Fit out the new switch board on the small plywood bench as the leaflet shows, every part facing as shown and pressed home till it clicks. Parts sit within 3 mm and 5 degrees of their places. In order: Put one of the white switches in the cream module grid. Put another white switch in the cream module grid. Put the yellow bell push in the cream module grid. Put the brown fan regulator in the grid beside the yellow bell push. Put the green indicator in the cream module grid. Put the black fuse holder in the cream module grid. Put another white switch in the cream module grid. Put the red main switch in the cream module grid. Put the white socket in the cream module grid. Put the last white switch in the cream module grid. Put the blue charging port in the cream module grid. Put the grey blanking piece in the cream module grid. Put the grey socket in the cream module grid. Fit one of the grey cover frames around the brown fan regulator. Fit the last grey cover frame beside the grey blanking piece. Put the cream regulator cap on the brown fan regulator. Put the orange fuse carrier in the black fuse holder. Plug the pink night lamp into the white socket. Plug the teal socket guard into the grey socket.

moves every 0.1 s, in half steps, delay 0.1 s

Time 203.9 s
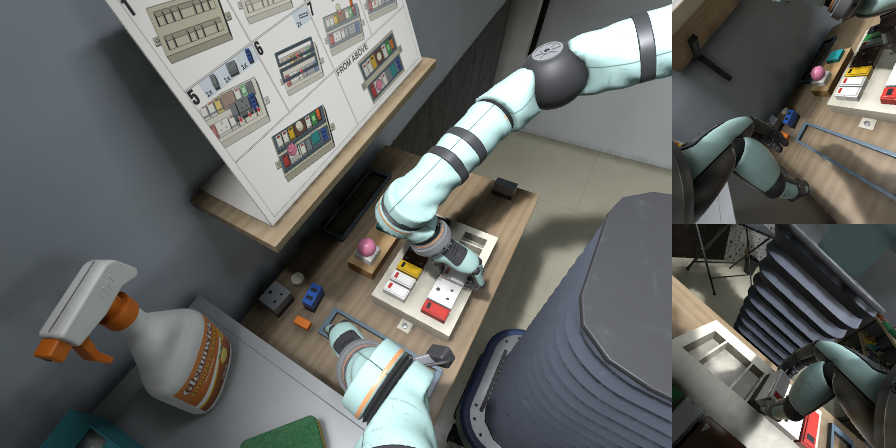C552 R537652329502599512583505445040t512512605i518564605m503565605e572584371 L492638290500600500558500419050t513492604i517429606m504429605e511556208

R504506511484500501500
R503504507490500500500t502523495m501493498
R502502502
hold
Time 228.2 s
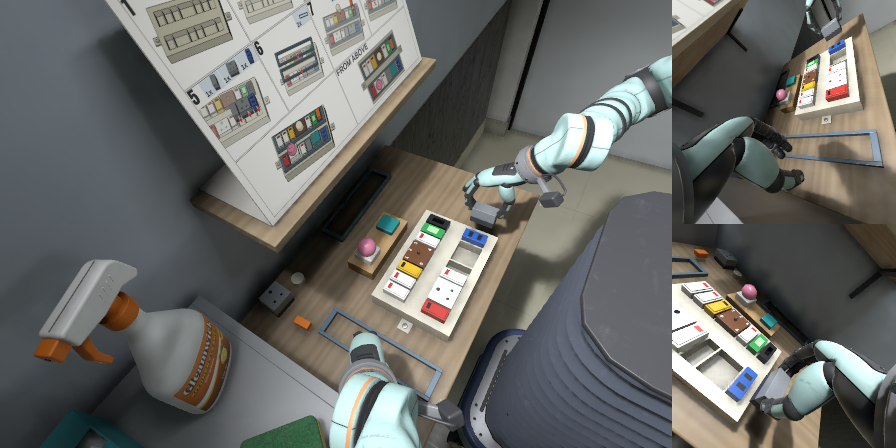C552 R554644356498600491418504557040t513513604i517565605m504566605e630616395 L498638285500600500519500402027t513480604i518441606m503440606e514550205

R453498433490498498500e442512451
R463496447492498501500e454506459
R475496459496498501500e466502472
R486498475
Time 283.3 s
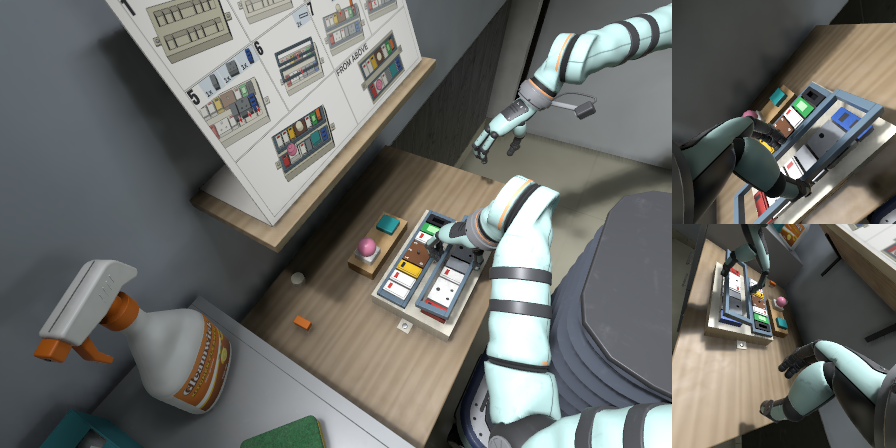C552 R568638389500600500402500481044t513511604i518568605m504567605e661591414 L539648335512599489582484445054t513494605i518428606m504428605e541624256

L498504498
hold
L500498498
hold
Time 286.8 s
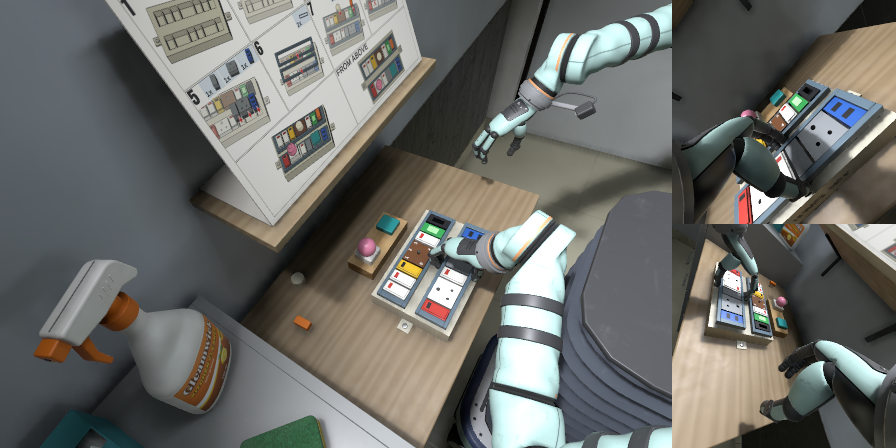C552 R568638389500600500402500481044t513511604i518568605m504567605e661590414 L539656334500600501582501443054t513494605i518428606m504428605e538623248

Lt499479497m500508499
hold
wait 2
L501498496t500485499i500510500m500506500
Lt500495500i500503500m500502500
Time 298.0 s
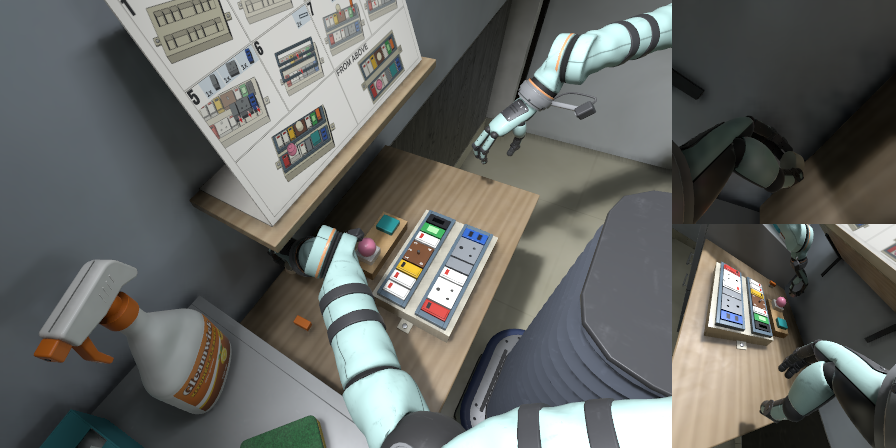C552 R568638389500600500402500481044t513511604i518568605m504567605e661590414 L461649340480597513580524445021t513478604i518444605m503445605e512599252

L572470505490526496500
L586486507484530489500
L590494508482532487500e485478495
L592496506484534485500
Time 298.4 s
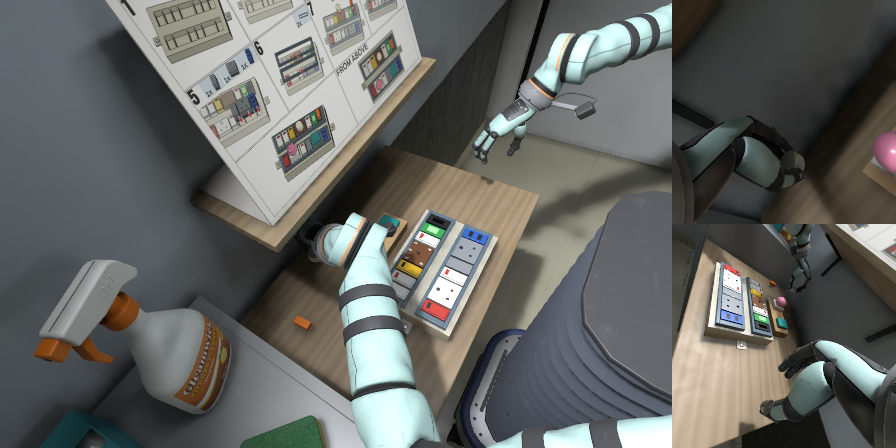C552 R568638389500600500402500481044t513511604i518568605m504567605e661590414 L477643341484598511568519429021t513478604i518445605m503445606e511598246

L590498506486534485500
L592498506488534488500
L592496506490534488500
L594496506492534488500
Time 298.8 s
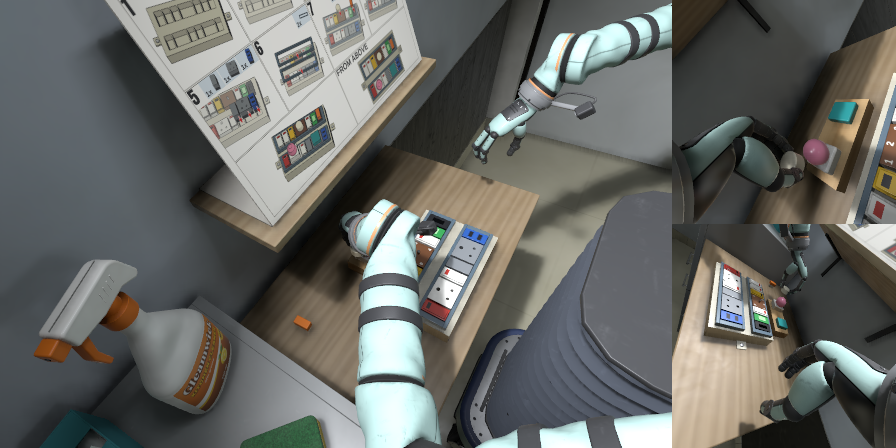C552 R568638389500600500402500481044t513511604i518568605m504567605e661590414 L497643343494600504549506413021t513478604i518445605m503445606e509595246

L592498506495534491500
L586498505497532493500
L575500503498528498500
L557510502498520498500
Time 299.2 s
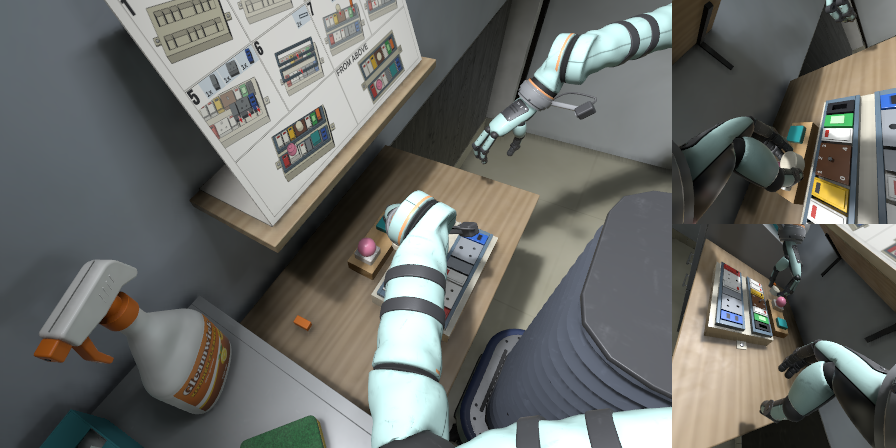C552 R568638389500600500402500481044t513511604i518568605m504567605e661590414 L516643344500600501528501404021t513478604i518445605m503445606e509595248

L538520501500514498500t500487497i499508498
L520516500t500489497i499506498m500506498
L508510499
L502510498i500506498
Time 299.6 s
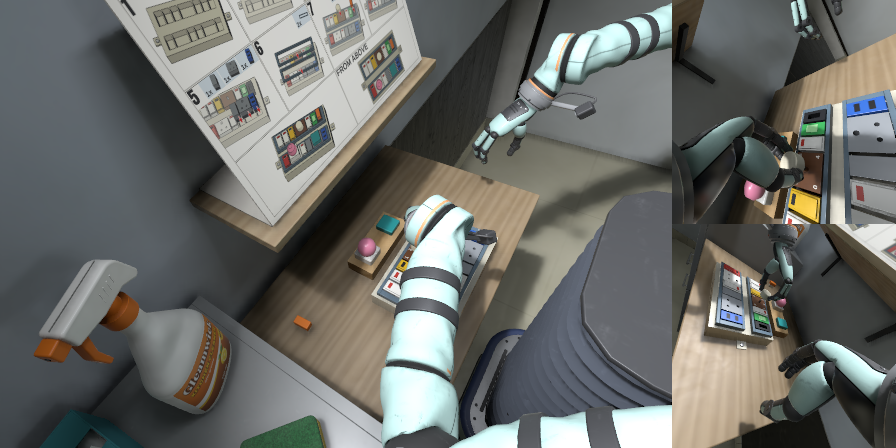C552 R568638389500600500402500481044t513511604i518568605m504567605e661591414 L523647345500600502519501402021t513479604i517445605m503445606e510598249

L500508498
L500504498
hold
hold
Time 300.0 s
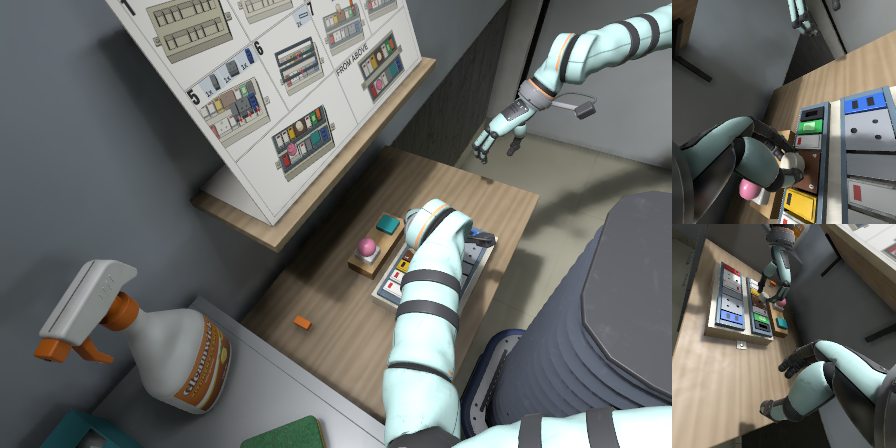C552 R568638389500600500402500481044t513511604i518568605m504567605e661590414 L523649345501600501519501402021t513478604i518445605m503445606e511599249

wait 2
L500498498
L502500498500502502500
L502502500
L502502500501500504500
L502504500
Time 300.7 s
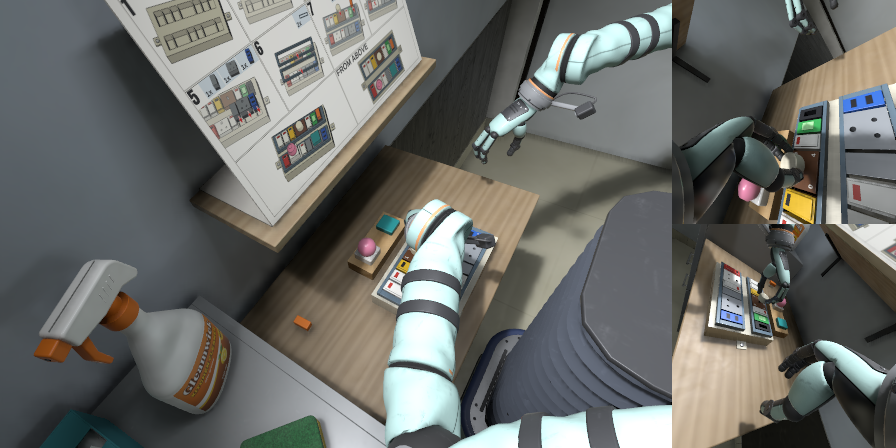C552 R568638389500600500402500481044t513511604i518568605m504567605e661590414 L523649345499600501519501402021t513478604i518445605m503445606e511599249

L502504498
L502504498
L500506498t500487497m501507497
L500506498t500486496i499507498
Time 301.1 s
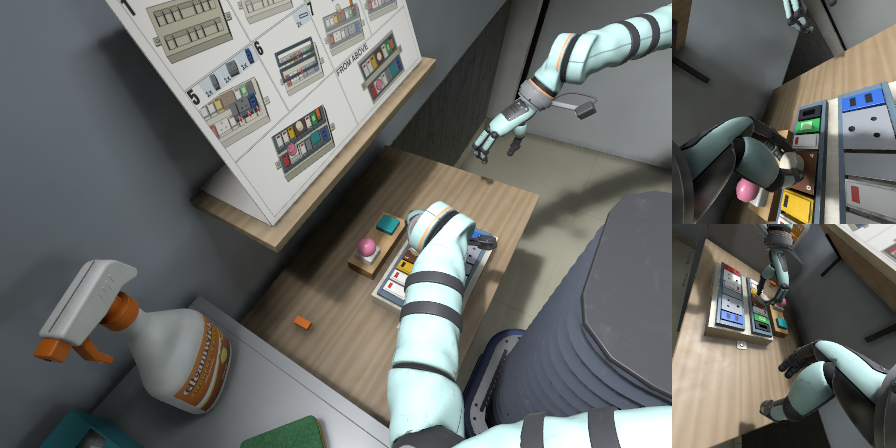C552 R568638389500600500402500481044t513511604i518568605m504567605e661590414 L523650345498600502519502402021t513478604i518445605m503445606e512600249

L500510498t500484496i499508498m501508497
hold
L500496498
hold
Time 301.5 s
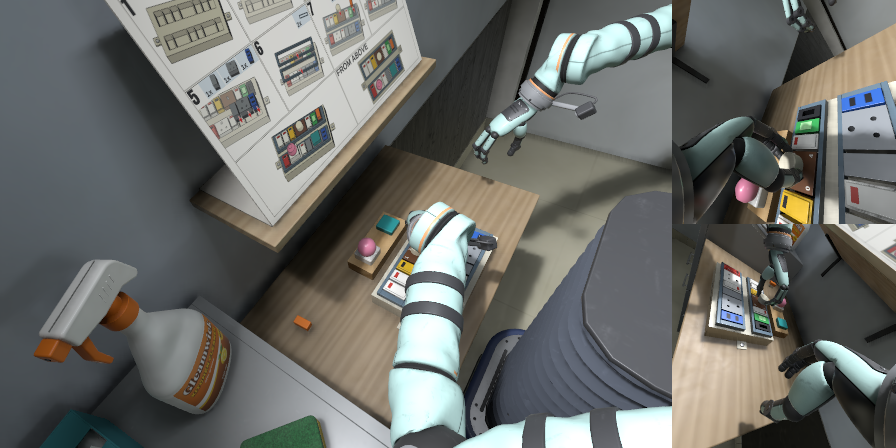C552 R568638389500600500402500481044t513511604i518568605m504567605e661591414 L524650345498600502519502402020t513478604i517446605m503445605e512600250

L498500498
hold
hold
hold
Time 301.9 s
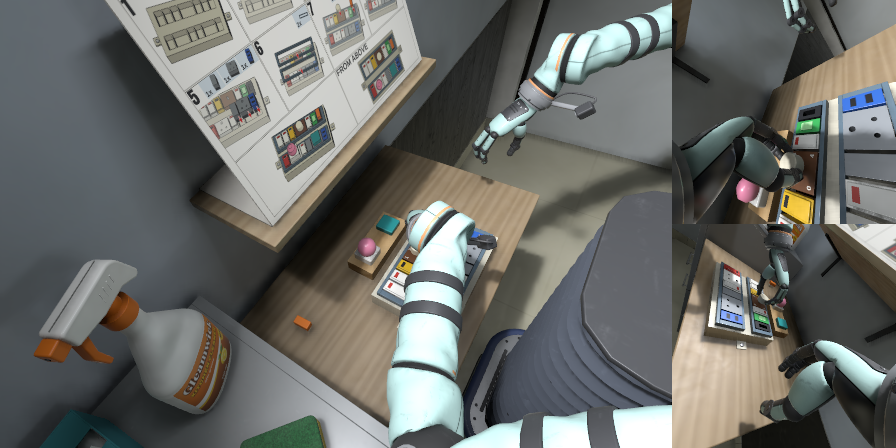C552 R568638389500600500402500481044t513511604i518568605m504567605e661591414 L523650345498600502519502402020t513478604i517446605m503445605e512600250

L501498496
L501494496
hold
Lt500489497i500504499m501506498
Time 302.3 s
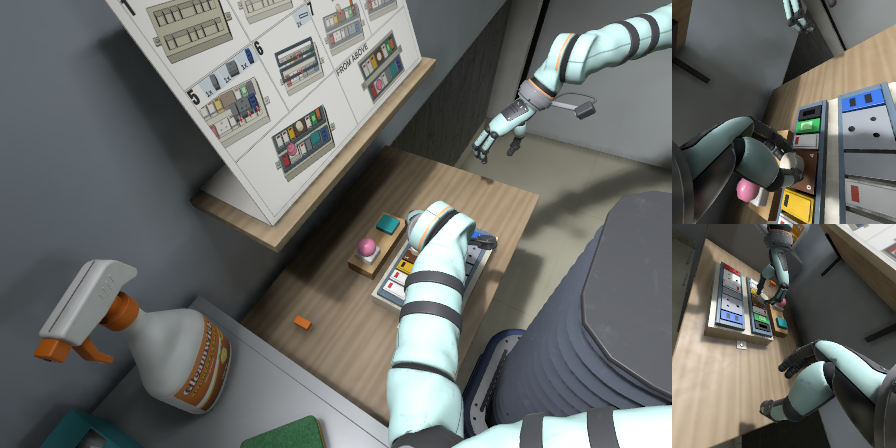C552 R568638389500600500402500481044t513511604i518568605m504567605e661591414 L523650345498600502519502402021t513478604i517446605m503445605e512600249

hold
hold
hold
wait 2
L500496500502500500500
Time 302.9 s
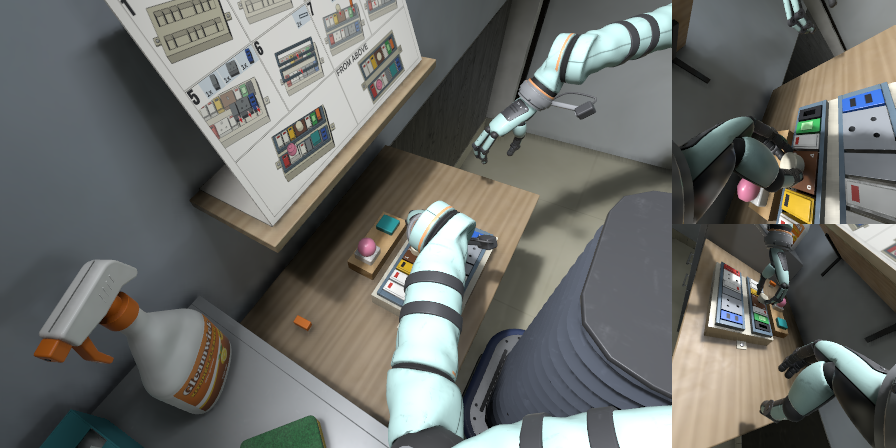C552 R568638389500600500402500481044t513511604i518568605m504567605e661590414 L523650345498600502519502402021t513479604i518445605m503444606e512600249

hold
L502500498
L502502498
L500504498
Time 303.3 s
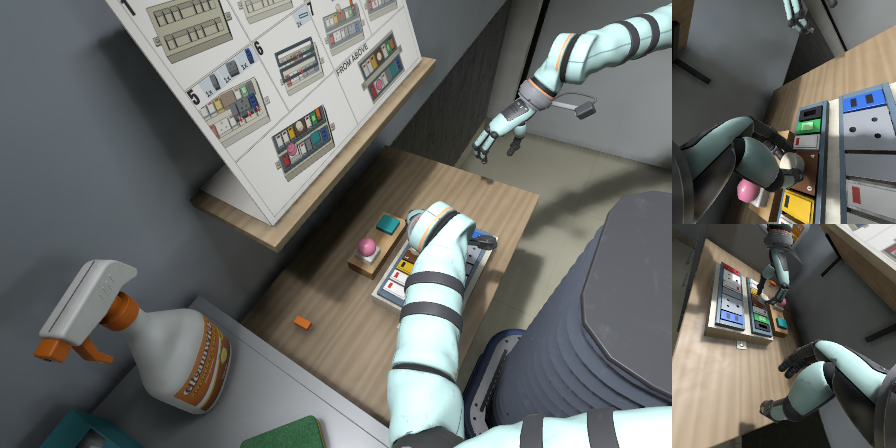C552 R568638389500600500402500481044t513511604i518568605m504567605e661590414 L523650345498600503519503402021t513479604i518445605m503444606e512600249

L500504498
L501506496t501488497m500507497
L501508496t501486496i500506498
L500510498t501485496i499507498m501508497
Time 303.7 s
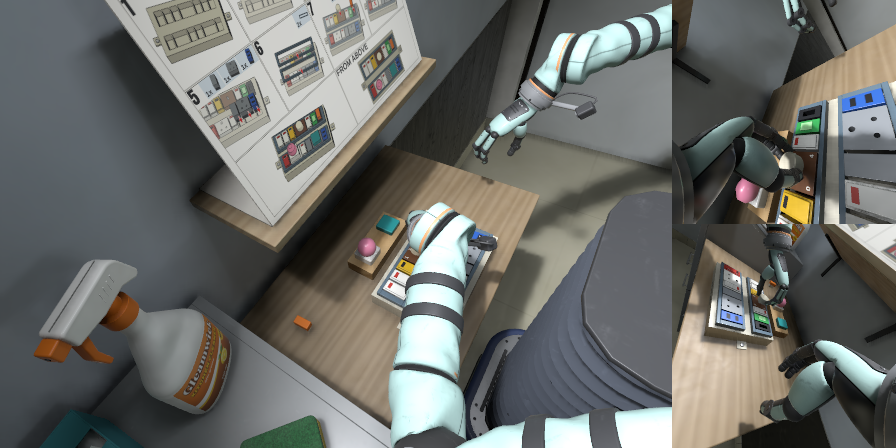C552 R568638389500600500402500481044t513511604i518568605m504567605e661590414 L523650345498600503519503402021t513478604i518445605m503444605e512600249

L500496498t501484496i499508498
hold
Li500507498
hold
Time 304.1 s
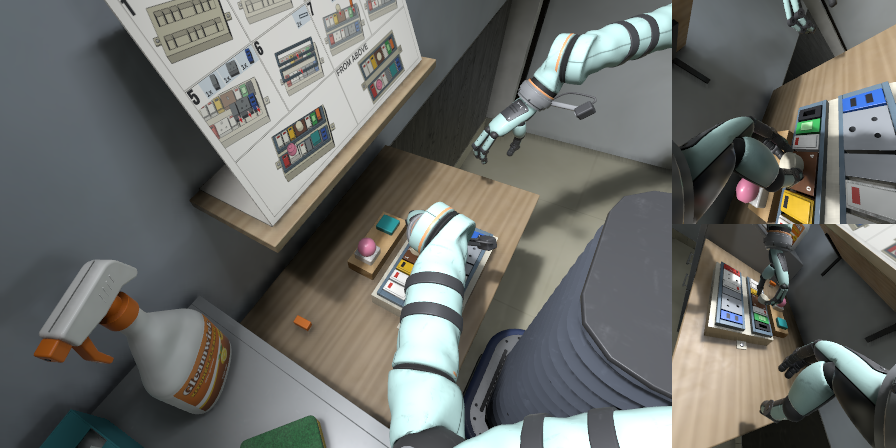C552 R568638389500600500402500481044t513511604i518568605m504567605e661591414 L523650345498600502519503402021t513478604i517446605m504444605e512600249

hold
hold
L500496498t500489497i499504499m500507497
L500492498
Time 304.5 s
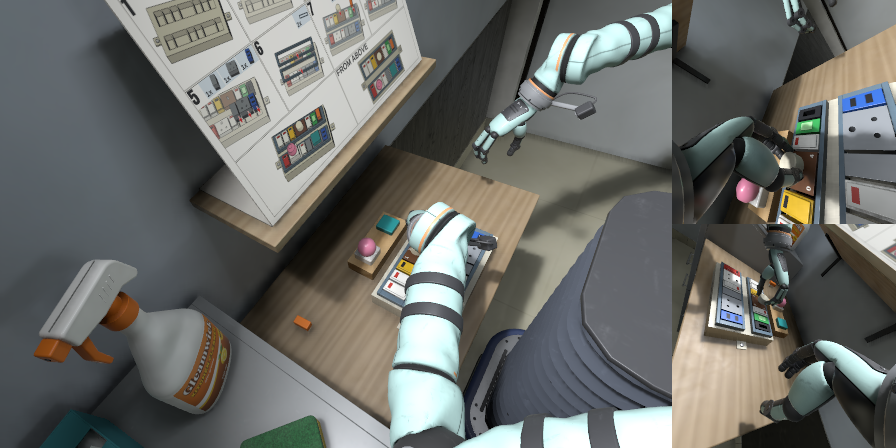C552 R568638389500600500402500481044t513511604i518568605m504567605e661590414 L523650345498600502519503402021t513478604i518446605m504444605e512600249

hold
Lm500507498
hold
hold
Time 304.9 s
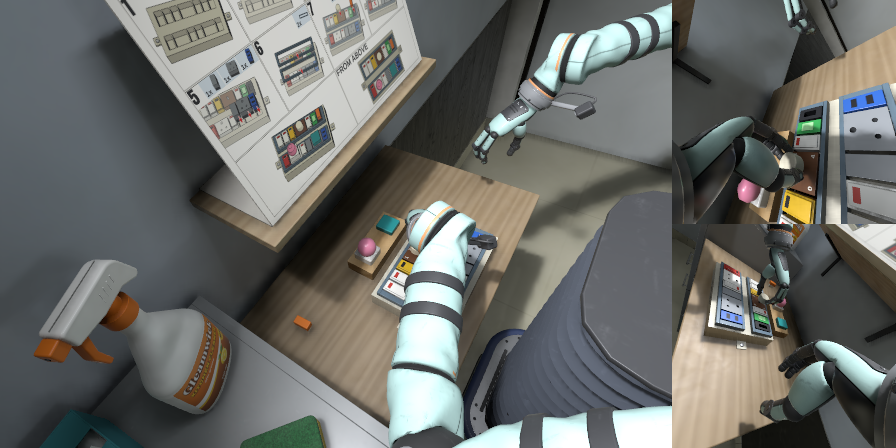C552 R568638389500600500402500481044t513511604i518568605m504567605e661590414 L523650345498600502519503402021t513478604i518445605m503444605e512600249

hold
L501498496502500498500
L501498496503500496500
L501498496505500497500
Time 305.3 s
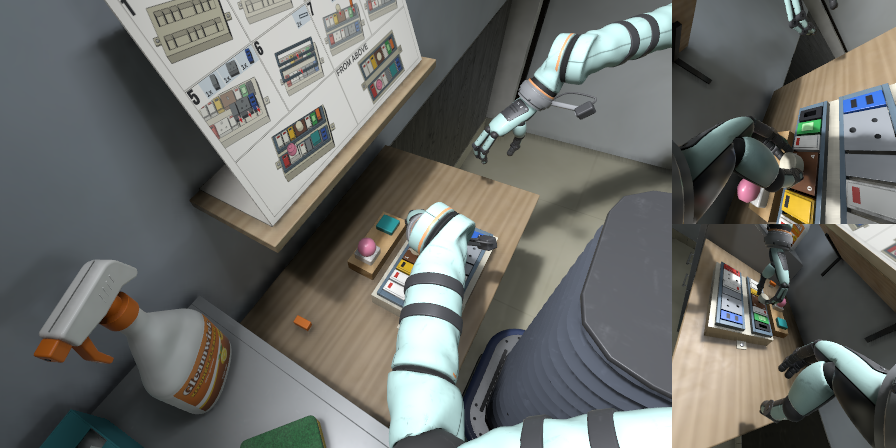C552 R568638389500600500402500481044t513511604i518568605m504567605e661590414 L523650345499600503519504402021t513478604i517445605m503444605e512600249

L501498496505500495500
hold
L501500496502500498500
L502504498
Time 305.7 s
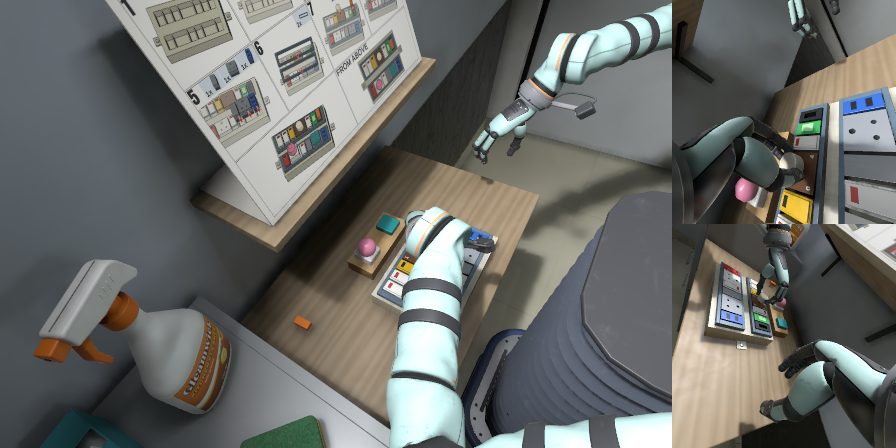C552 R568638389500600500402500481044t513511604i518568605m504567605e661590414 L524650345502600506519505402021t513478604i517445605m503444605e512600247

L502504498
L500504498t500488497i500505499
L500508498t501486496i500506498m501508497
L500498498t501485496i500507498
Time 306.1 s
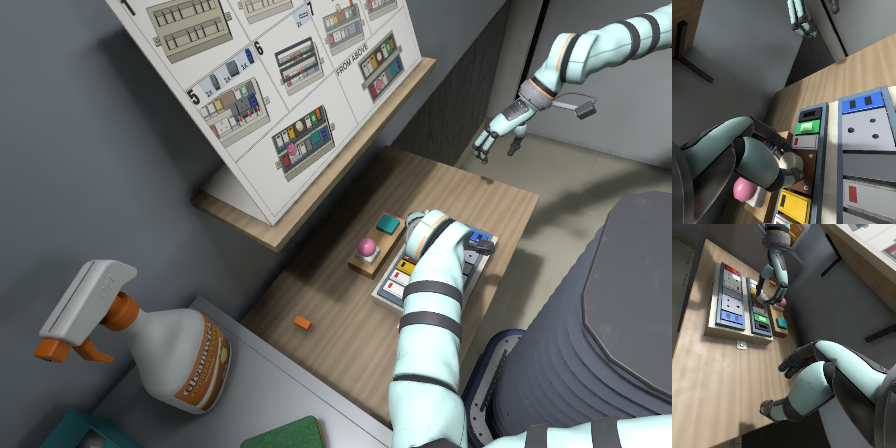C552 R568638389500600500402500481044t513511604i518568605m504567605e661590414 L524651345502600506519506402021t513478604i518445605m503444605e513601247

Lt501485496i499508498m501509497
hold
Lt500484496i499507498
L502496498
